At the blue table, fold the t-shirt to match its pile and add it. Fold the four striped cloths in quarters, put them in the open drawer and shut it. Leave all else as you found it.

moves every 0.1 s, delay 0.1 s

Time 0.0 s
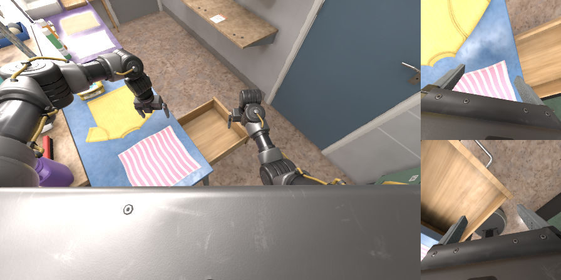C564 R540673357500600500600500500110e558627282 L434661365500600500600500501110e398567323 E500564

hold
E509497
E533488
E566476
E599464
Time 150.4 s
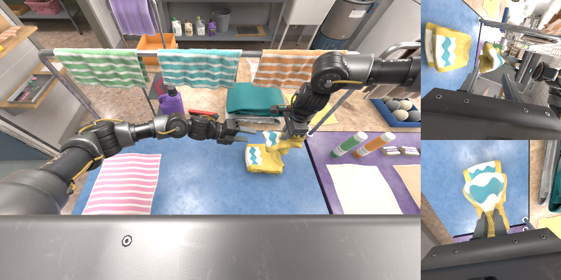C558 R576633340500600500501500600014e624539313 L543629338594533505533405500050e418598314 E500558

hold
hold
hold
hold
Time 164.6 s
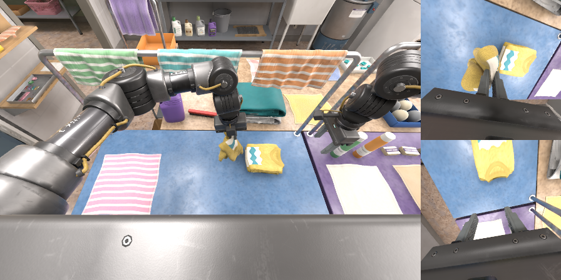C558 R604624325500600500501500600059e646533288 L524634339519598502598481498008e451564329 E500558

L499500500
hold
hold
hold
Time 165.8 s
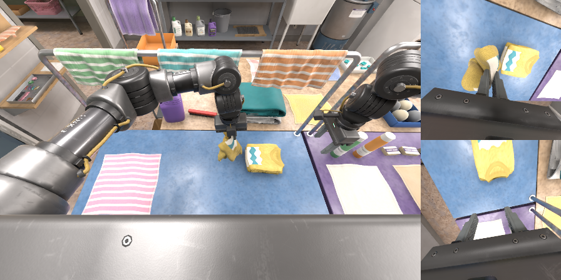C558 R604624325500600500501500600059e646533288 L524634339518598502598482498008e453564329 E500558

hold
hold
hold
hold
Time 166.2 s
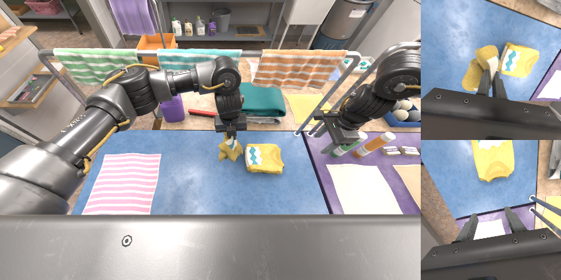C558 R604624325500600500501500600059e646533288 L524634339518598502598482498008e453564329 E500558

hold
hold
hold
hold
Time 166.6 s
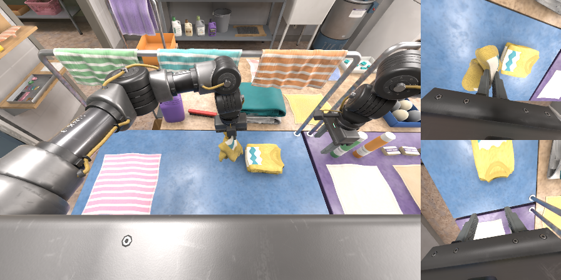C558 R604624325500600500501500600059e646533288 L524634339518598502598482498008e453564329 E500558

hold
hold
hold
hold
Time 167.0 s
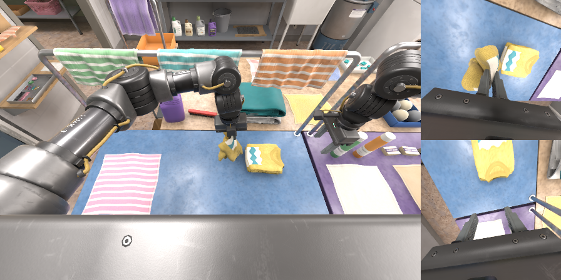C558 R604624325500600500501500600059e646533288 L524634339518598502598482498008e453564329 E500558

hold
hold
hold
hold
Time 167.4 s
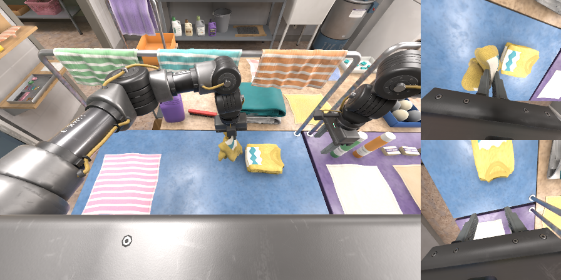C558 R604624325500600500501500600059e646533288 L524634339518598502598482498008e453564329 E500558

hold
hold
hold
hold
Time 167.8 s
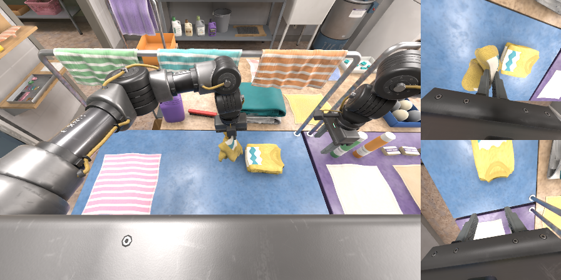C558 R604624325500600500501500600059e646533288 L524634339518598502598482498008e453564329 E500558

hold
hold
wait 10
L500503498
L500507496500500499500
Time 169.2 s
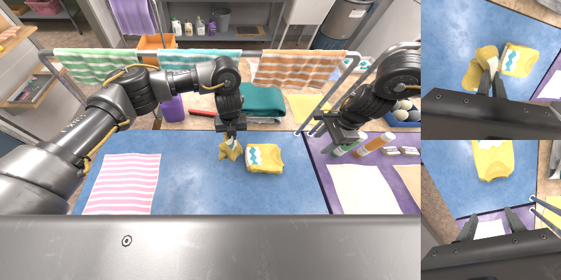C558 R604624325500600500501500600059e646533288 L524634339518598502598482498008e453564329 E500558

L499511494500500497500
L499511494500500494500
L499512493499500492500e478514499
L499513494499500491500e476514499
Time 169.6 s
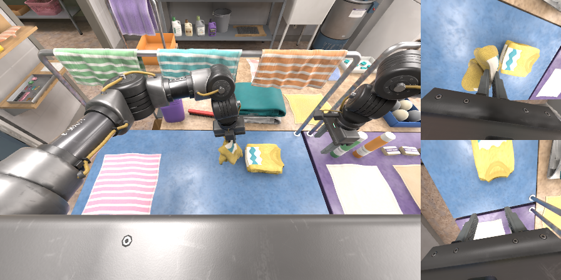C558 R604624325500600500501500600059e646533288 L524639337523597502597477498008e450568329 E500558

L499514494499500491500
L500514494500500491500
L499515494500500492500
L498516495500500492500e478526490
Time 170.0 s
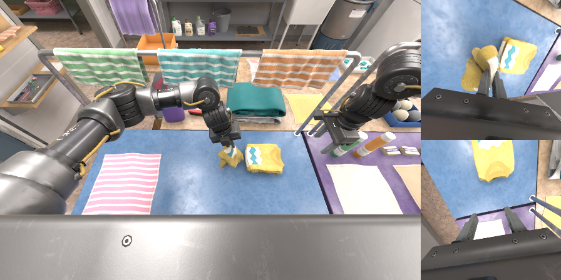C558 R604624325500600500501500600059e646533288 L524644334535594501594465498008e441575327 E500558

L496516496500500491500
L493517496500500491500
L489517496500500491500
L486517496500500491500
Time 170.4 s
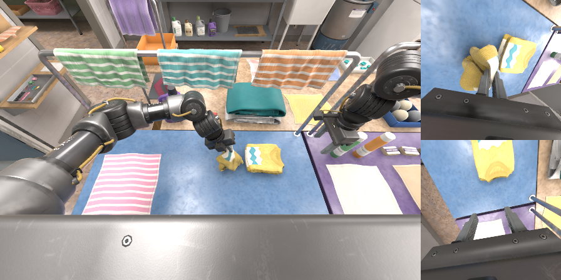C558 R604624325500600500501500600059e646533288 L522652332546589501589454499008e431585323 E500558

L484516497500500491500
L483517497499500492500
L483517498499500492500
L484516499500500491500
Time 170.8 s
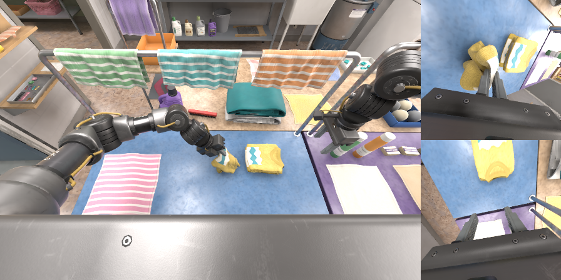C558 R604624325500600500501500600059e646533288 L516659331556583500583444499008e419594317 E500558

L484516500500500491500
L483515500500500491500
L483515500500500491500
L483514500500500491500
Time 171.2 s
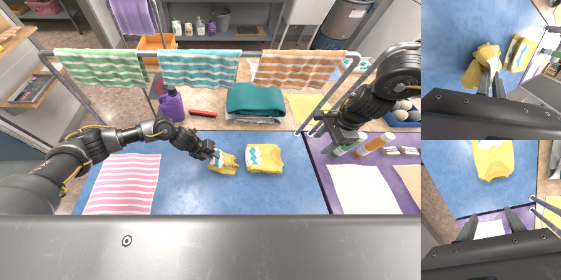C558 R604624325500600500501500600059e646533288 L509665331566576500576434499008e408600309 E500558

L483514500499500492500
L482513500499500492500
L483512500500500492500
L483512500500500494500
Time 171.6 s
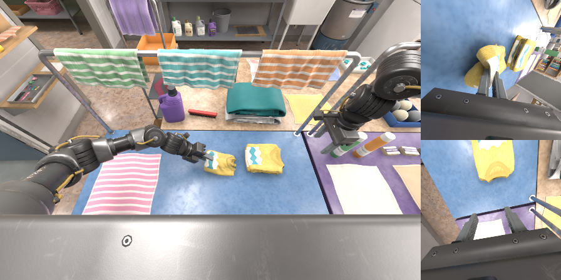C558 R604624325500600500501500600059e646533288 L501671331574567499567426499008e400604302 E500558

L484511500
L484510500500499499500
L485509499e491498496
L485508499
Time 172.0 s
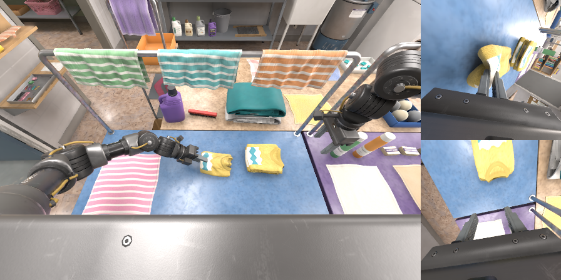C558 R604624325500600500501500600059e646533288 L495675331577564500564423500008e396606298 E500558

L485507501
L486507500
L487506500
L489506500
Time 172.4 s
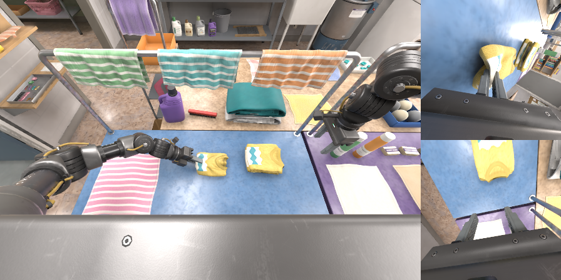C558 R604624325500600500501500600059e646533288 L489678331577564500564423500008e392605297 E500558

L490505500
L491504500
L494502500
hold
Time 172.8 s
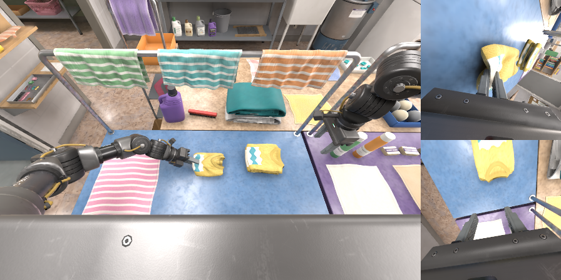C558 R604624325500600500501500600059e646533288 L485680331577564500564423500008e391605295 E500558

hold
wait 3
L500500501
hold
hold
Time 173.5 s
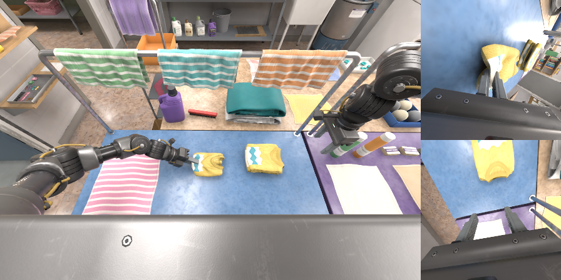C558 R604624325500600500501500600059e646533288 L485680332577564500564423500008e390605295 E500558

hold
L500492500
L500484500
L501476500
L503473499
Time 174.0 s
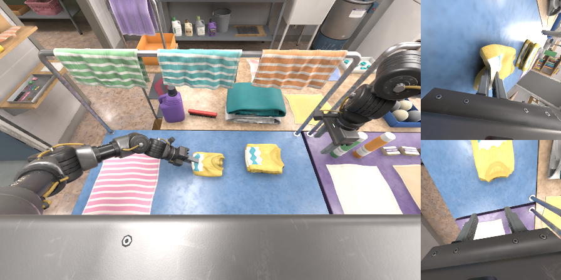C558 R604624325500600500501500600059e646533288 L485677332576564500564424500008e389604295 E500558

L504469500
L505467500
L510466500e496486510
L515467499
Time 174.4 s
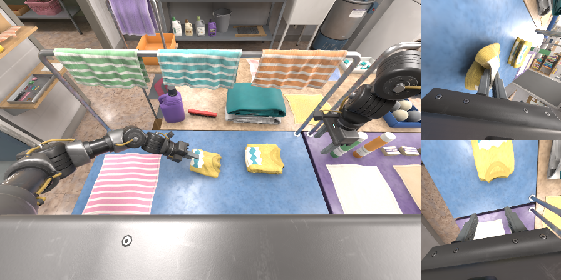C558 R604624325500600500501500600059e646533288 L486665332576565500565424500008e386599297 E500558

L519469500
L523471500
L525475500
L526478500
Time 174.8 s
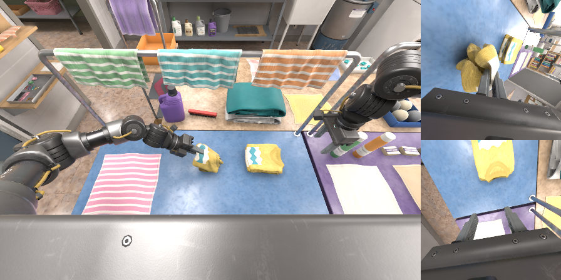C558 R604624325500600500501500600059e646533288 L494652331576565500565424500008e387595302 E500558

L522483499
L518487500502502499500
L510493500513512499500
L504498500526522500500
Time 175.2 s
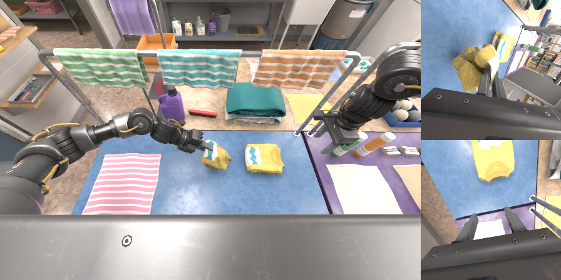C558 R604624325500600500501500600059e646533288 L503645331577564500564423499008e393594306 E500558

L500499500533527500500
L500499499533528500500e498489506
L499500499533528500500
L500500500534528500500
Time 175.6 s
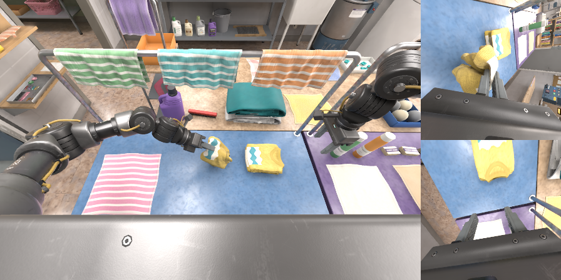C558 R604624325500600500501500600059e646533288 L504644331577564500555435448008e394591309 E500558

L500500500534529500500
L500499500534529499505
L499500500534529500500
L499500500534528500500e499489506
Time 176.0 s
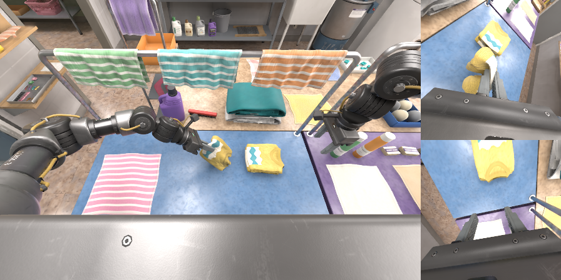C558 R604624325500600500501500600059e646533288 L504644331577564499524470408008e393588310 E500558

L500500500535529500500
L500500500534529500500
L500500500534528500500
L500499499534528499500
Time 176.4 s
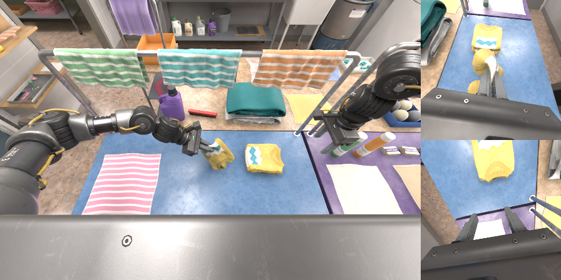C558 R604624325500600500501500600059e646533288 L504644331576564499484518403008e393584313 E500558

L500499499534528499500
L499500500534529500500
L500500500534529500500e502488507
L500500500534528500500
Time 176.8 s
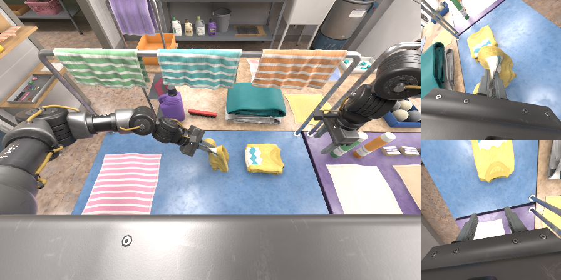C558 R604624325500600500501500600059e646533288 L504644331577564500451558435008e393581314 E500558

L500500500534528500500
L500500500531526500500
L500500500520517500500
L500499500
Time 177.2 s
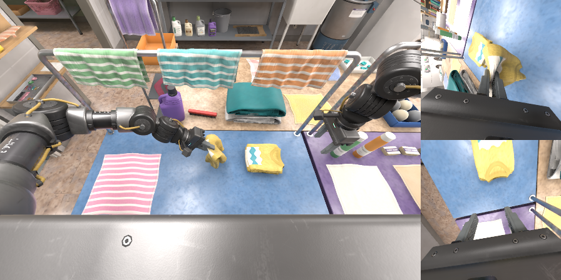C558 R604624325500600500501500600059e646533288 L504644331576564500436576491008e394577316 E500558

hold
L500500499500500500500
hold
hold
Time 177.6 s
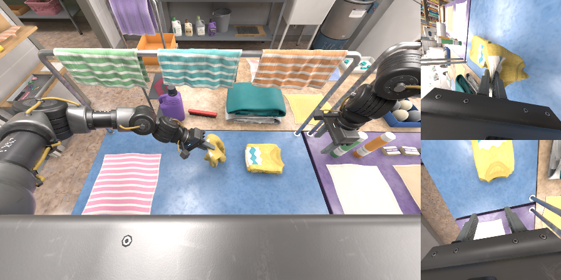C558 R604624325500600500501500600059e646533288 L504644331577564500436577500008e394577316 E500558

hold
hold
hold
hold
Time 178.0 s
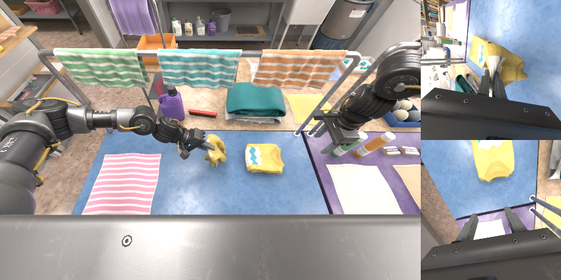C558 R604624325500600500501500600059e646533288 L504644331577564500436577500008e394577316 E500558

hold
hold
hold
hold
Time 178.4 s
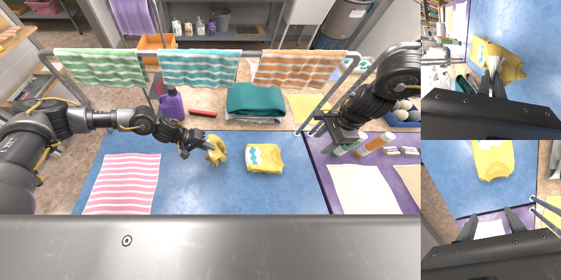C558 R604624325500600500501500600059e646533288 L504644331577564500436577500008e394577316 E500558

hold
hold
hold
hold
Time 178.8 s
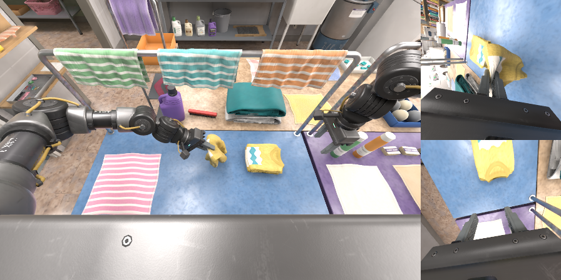C558 R604624325500600500501500600059e646533288 L504644331577564500436577500008e394577316 E500558

hold
hold
hold
hold
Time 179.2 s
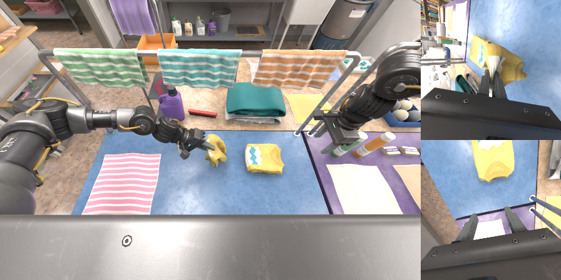C558 R604624325500600500501500600059e646533288 L504644331577564500436577500008e394577316 E500558

hold
hold
R495503500500500504540
R490505500500500507540
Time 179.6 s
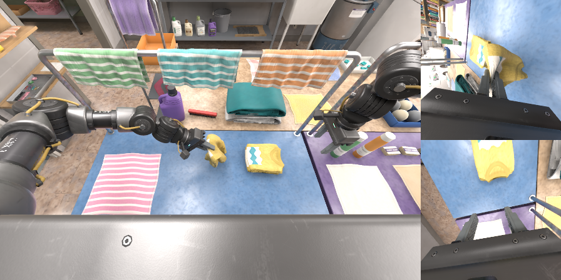C558 R604624325500600500501500600059e646533288 L504644331577564500436577500008e394577316 E500558

R485508500500500508540
R482509501500500509532e499504501
R479510501500500509500
R477511501500500509500
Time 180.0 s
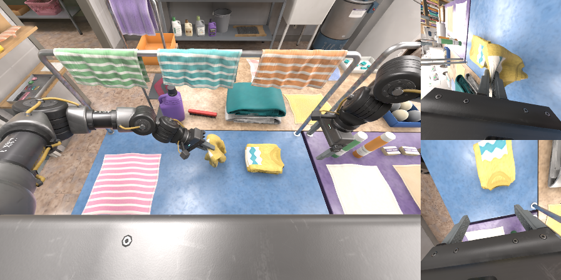C558 R598627326489599500501500600107e647536287 L504644331577564500436577500008e394577317 E500558

R474512501500500509500 L499500500
R472513501500500509500
R471515501500500508500
R469515501501500508500
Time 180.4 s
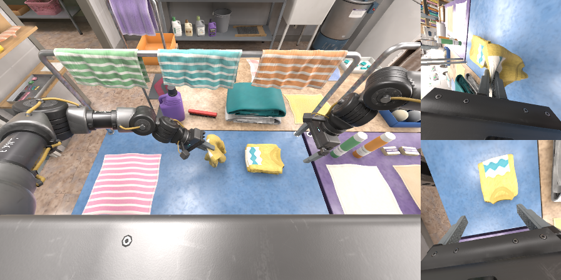C558 R588632326477597500501501600110e646540289 L504644331577564500436577500008e394577316 E500558

R468515501501500509500
R467516501500500509500
R467516501500500509500
R467515501500500509500e491515511
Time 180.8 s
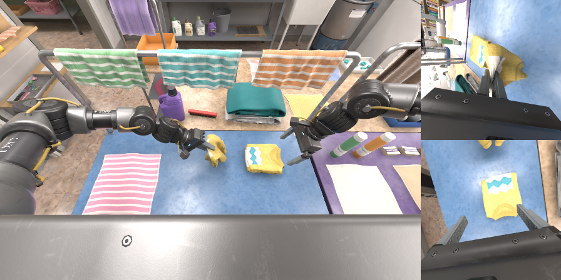C558 R575639327466594500501501600110e643546293 L504644331577564500436577500008e394577316 E500558

R468515501500500509500e491516510
R469515502501500509500e491517509
R470514502501500509500e490518509
R471514501500500509500e491517508
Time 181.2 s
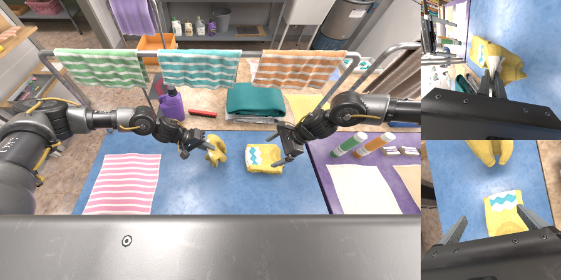C558 R562646327454589500501501600110e639553298 L504645331577564500436577500008e394577316 E500558

R473512501500500509500
R476511501500500509500
R478510501501500509500
R480509501501500508500
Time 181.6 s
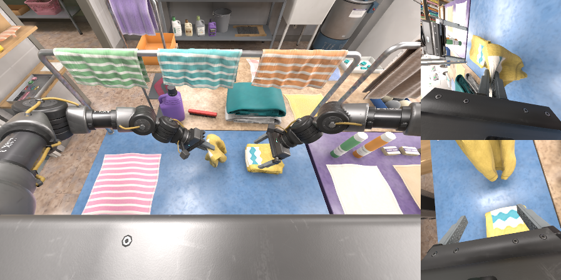C558 R551650328444583500501501600110e635560301 L504644331577564500436577500008e394577316 E500558

R483507501500500508500
R487506500500500508500
R493504500
R497501500500500502500
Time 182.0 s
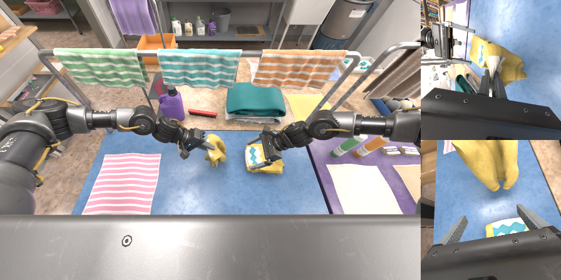C558 R543654328435576500500501600110e634566301 L504644331577564500436577500008e394577316 E500558

hold
hold
hold
hold
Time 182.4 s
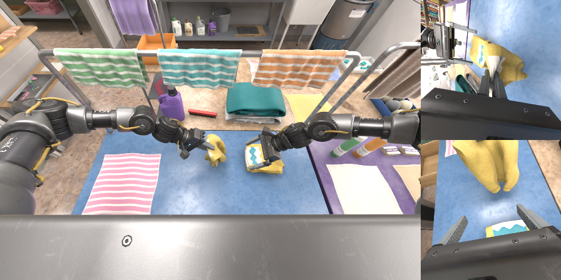C558 R543654328433574500500501600110e633567301 L504644331577564500436577500008e394577316 E500558

hold
hold
hold
hold
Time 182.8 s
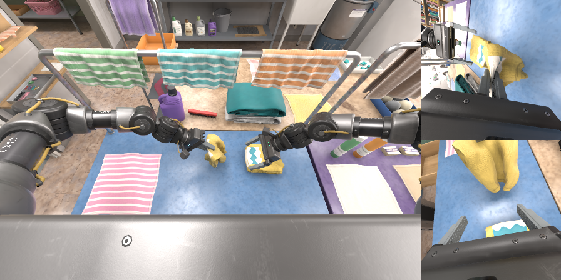C558 R543654328433574500500501600110e633567301 L504644331577564500436577500008e394577316 E500558

hold
hold
hold
hold
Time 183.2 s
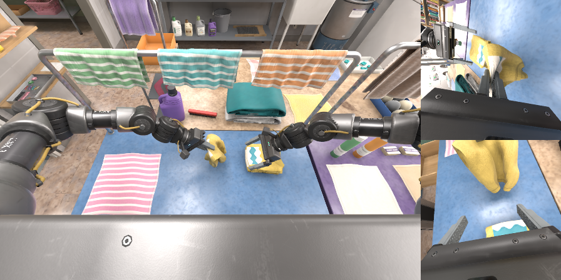C558 R543654328433575500500501600110e633567301 L504644331577564500436577500008e394577316 E500558

L504502499
L507505498
L508508497
L507509497
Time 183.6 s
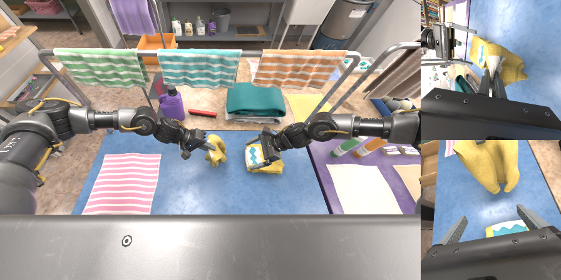C558 R543654328433575500500501600110e634567301 L505645331577564500436577500008e395578317 E500558

L505509498
L503510498
L499511499
L495511500
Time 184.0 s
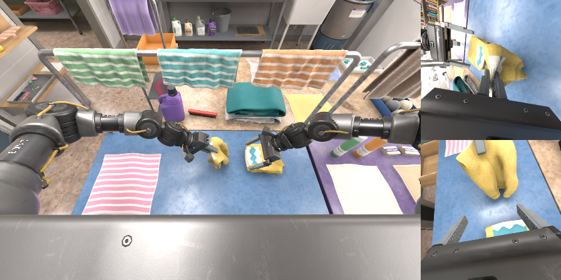C558 R543654328433575500500501600110e633567301 L507649330577564500436577500008e397581317 E500558

L490512501
L487512500
L486513499
L486513500
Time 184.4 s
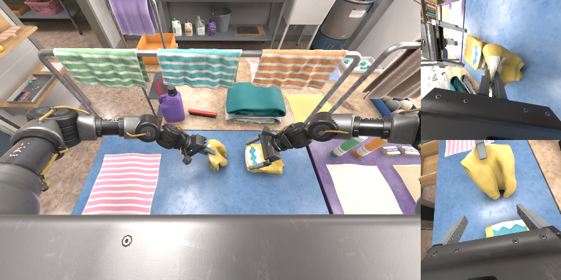C558 R543654328433575500500501600110e633567301 L504654330577564500436577500008e396583314 E500558

L486514500
L487514500
L487514500e495502496
L486514501
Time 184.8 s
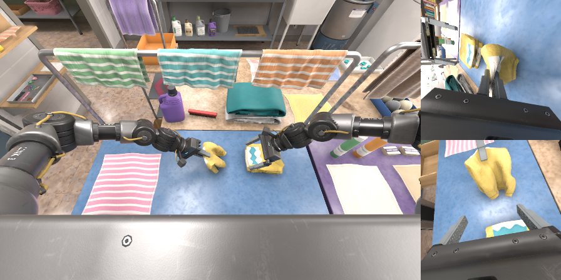C558 R543654328433575500500501600110e633567301 L499660330577564499436577500008e393585312 E500558

L486513501
L485514499
L486514499
L486513500
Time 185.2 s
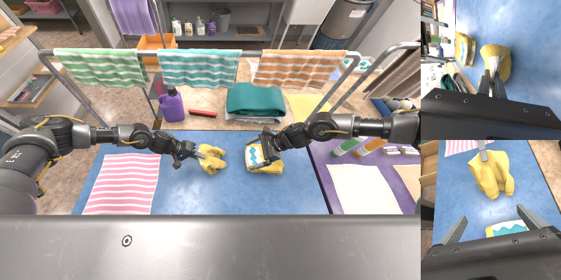C558 R543654328433575500500501600110e633567301 L493665330577564500436577500008e391587310 E500558

L486513501
L486513500
L487512500
L488511500
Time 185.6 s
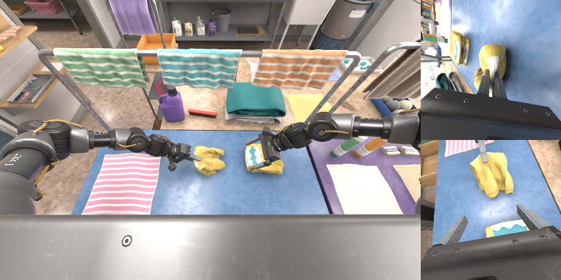C558 R543654328433575500500501600110e633567301 L487671330577564500436577500007e388589307 E500558

L488511500
L489511500
L489510500
L489509500
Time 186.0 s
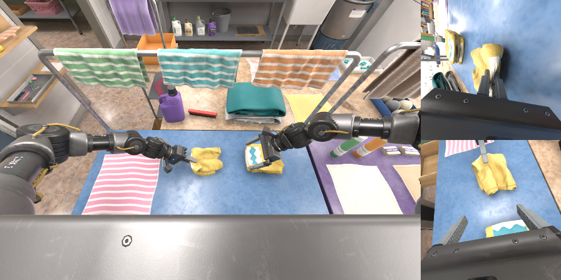C558 R543654328433575500500501600110e633567301 L482675331577564500436577500008e387590305 E500558

L490508500
L492508500
L493507500
L494506500
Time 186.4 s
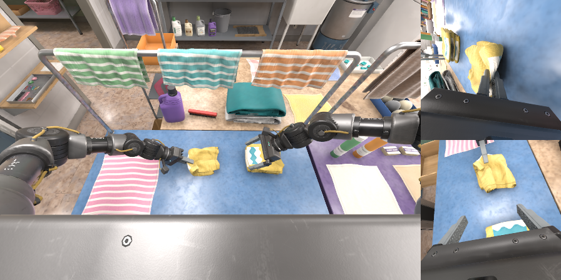C558 R543654328433575500500501600110e633567301 L478679331577564500436577500008e386591304 E500558

L495504500
hold
hold
hold
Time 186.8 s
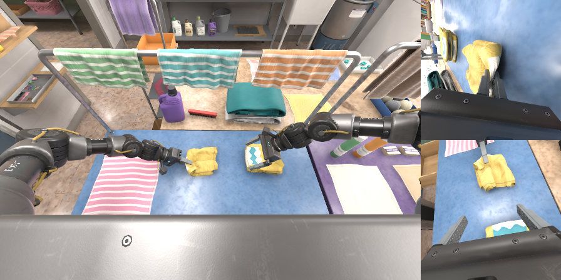C558 R543654328433575500500501600110e633567301 L476681331577564500436577500008e386592303 E500558

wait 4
R495500502500500498496
R489500504500501496500
R483501505500500494496
R480502506500500494500
